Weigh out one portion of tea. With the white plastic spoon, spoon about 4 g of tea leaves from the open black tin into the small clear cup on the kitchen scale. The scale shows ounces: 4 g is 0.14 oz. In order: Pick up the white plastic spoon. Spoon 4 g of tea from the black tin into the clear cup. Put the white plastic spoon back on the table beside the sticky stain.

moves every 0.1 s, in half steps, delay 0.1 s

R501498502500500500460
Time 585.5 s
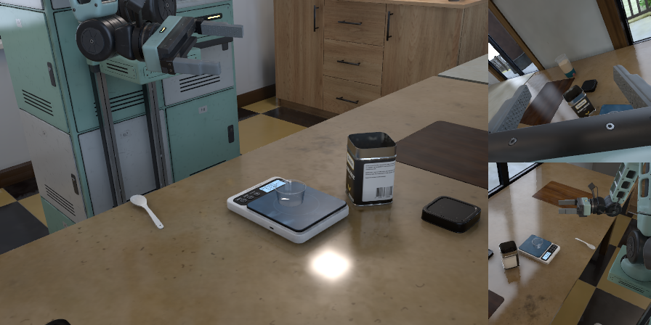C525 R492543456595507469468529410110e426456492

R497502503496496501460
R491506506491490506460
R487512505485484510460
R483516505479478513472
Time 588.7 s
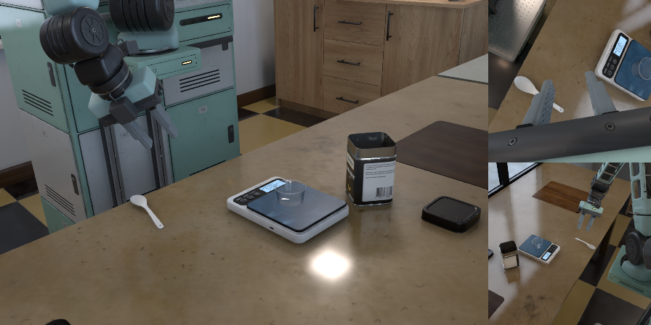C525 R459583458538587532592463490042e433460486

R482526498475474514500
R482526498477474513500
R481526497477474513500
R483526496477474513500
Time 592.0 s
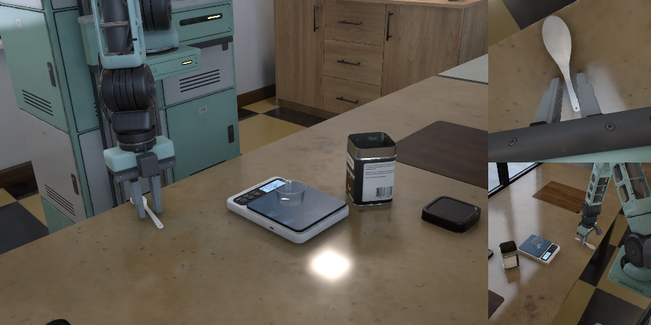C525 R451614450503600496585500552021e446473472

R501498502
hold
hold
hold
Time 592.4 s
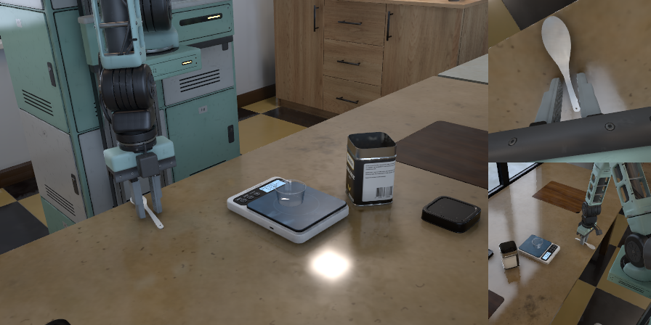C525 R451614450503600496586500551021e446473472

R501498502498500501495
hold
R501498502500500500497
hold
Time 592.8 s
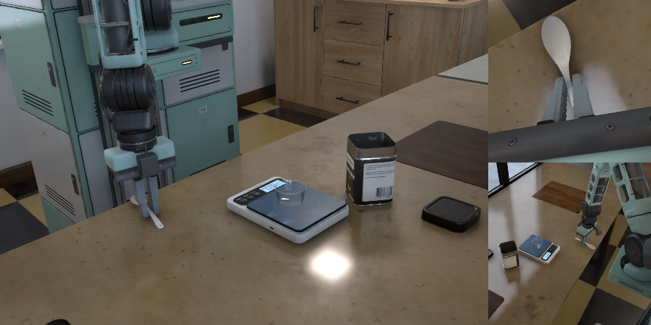C525 R451614450502600495586500551010e447473472

hold
hold
R499498503500500500497
hold
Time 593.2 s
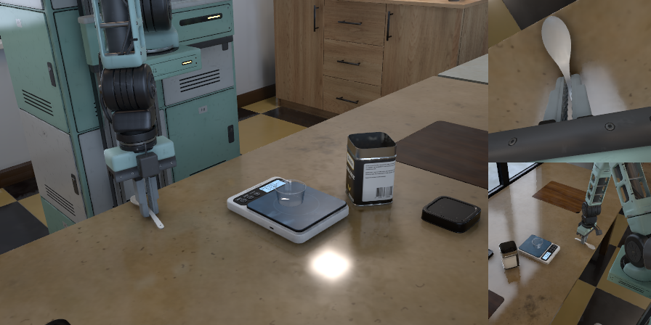C525 R451614450503600495586500551007e446473472

hold
hold
R501476502
R503452501
R510434503
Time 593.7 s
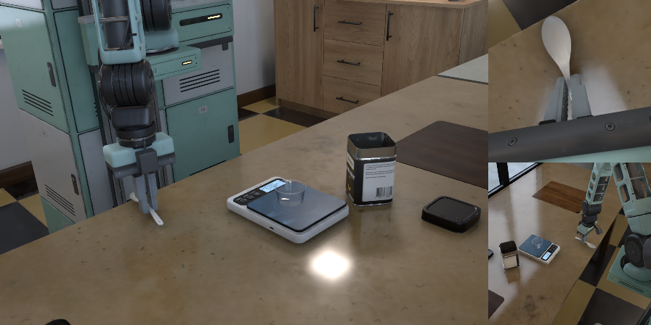C525 R451611450503600495586500551007e446471474

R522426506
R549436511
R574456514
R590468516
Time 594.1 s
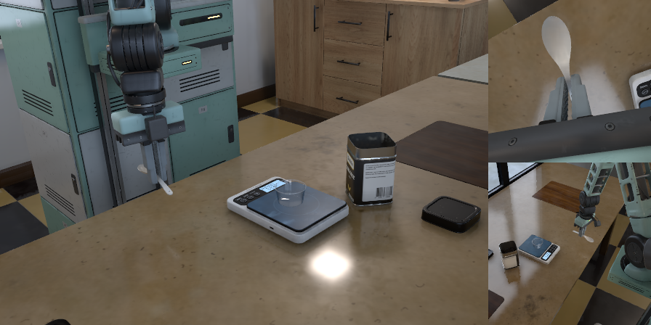C525 R459597451503600495586500551007e450461485

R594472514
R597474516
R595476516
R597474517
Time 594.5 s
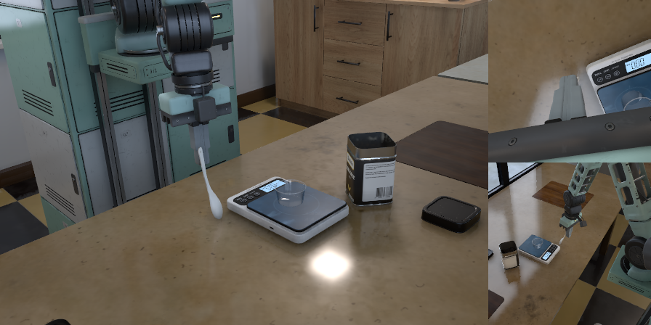C525 R479592455502600496586500551000e464457493

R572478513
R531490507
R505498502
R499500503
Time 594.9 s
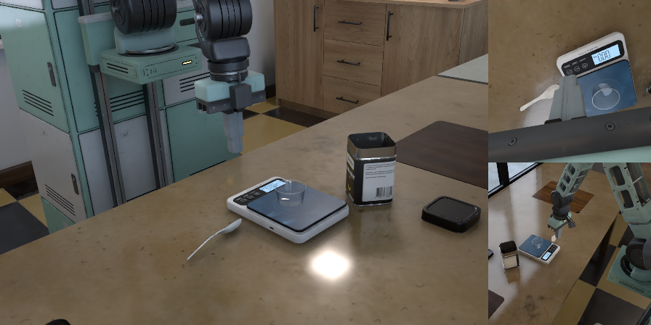C525 R491588456502600495586500551000e472456499

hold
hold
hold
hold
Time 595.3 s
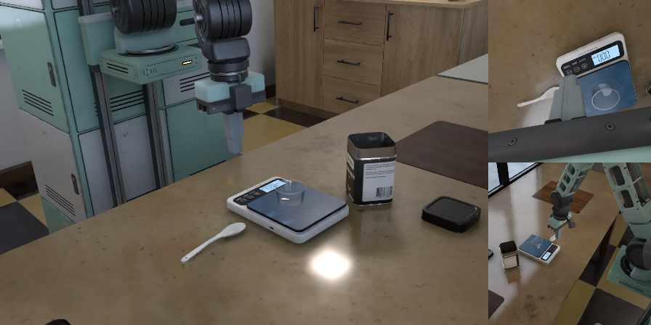C525 R491589457503600496586500551000e472457499

hold
R494500491502508499540
R488502481506518498540
R485504474510526494540
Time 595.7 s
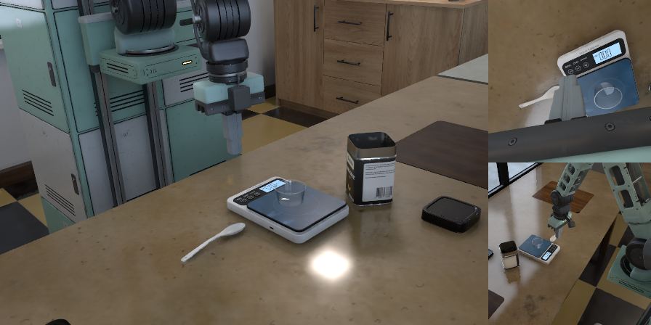C525 R491589455503600497588499548000e472457498

R483504468512530493535
R482506464512532493500
R484506465513534495500
R483506468513534495500
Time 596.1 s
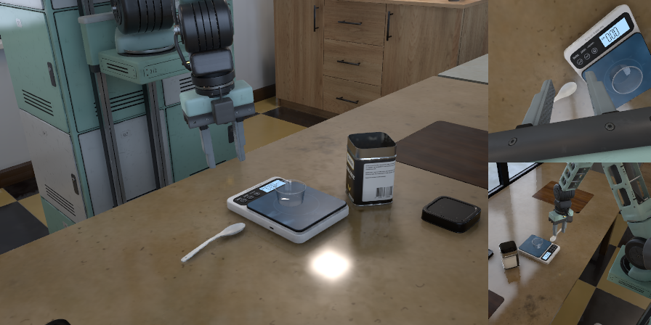C525 R487590448508600505596491526042e468460491

R483506468512534493500
R484508470512534493500
R486508469512534493500
R486506471512532493500
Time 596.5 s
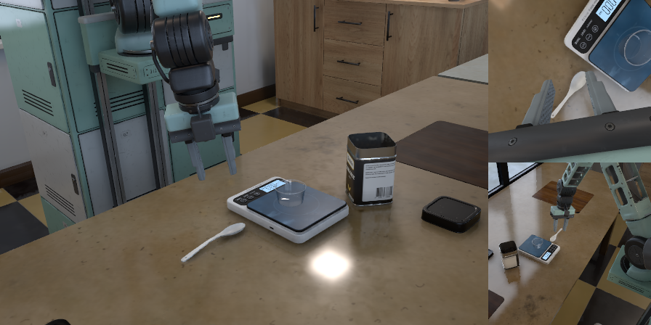C525 R483592440514598512599486499042e464465483

R487506473512532493500
R488508475511534496500
R488508475513534495500
R490506476512532493500
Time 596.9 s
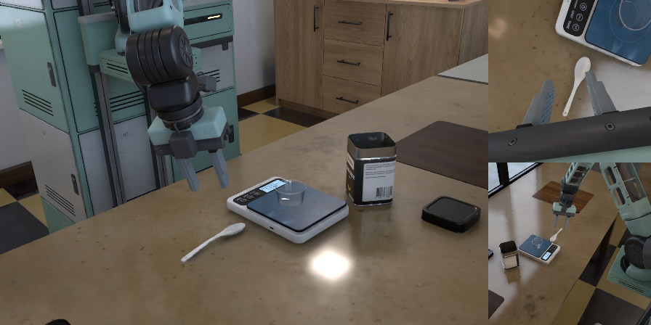C525 R481594434522596517595483473042e461470477

R489508477512534493500
R489508478512534493500
R489508478512532493500
R492508480511532496500
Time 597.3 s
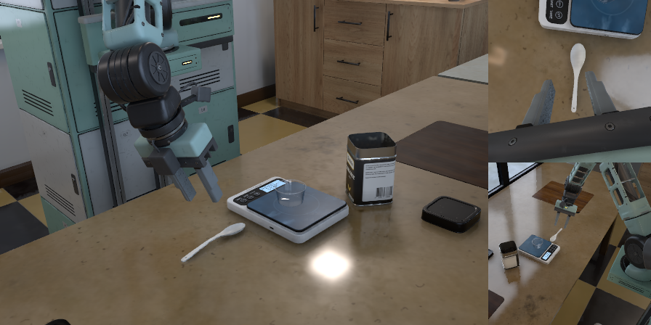C525 R478596428532593519584482448042e457475472

R493506481511532496500
R496504489509526494500
R496504491507518495500
hold
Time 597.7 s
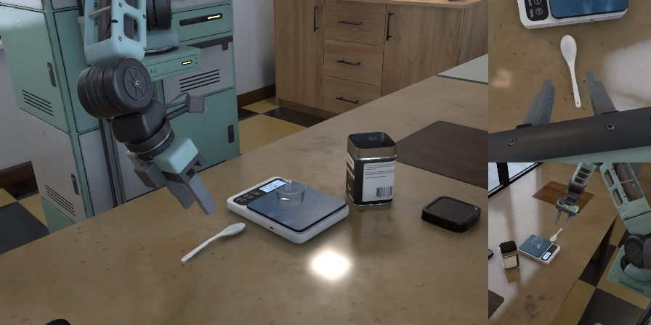C525 R477598424539590519570484430042e454479468

hold
hold
hold
R504518500501500502494
R508538499
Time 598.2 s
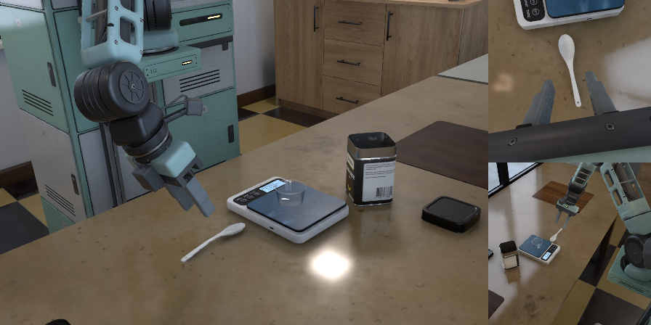C525 R477599424540589519568484429042e454480467

R510550498501502502500
R510552498501502502500
R509542501501500502494
R504528500
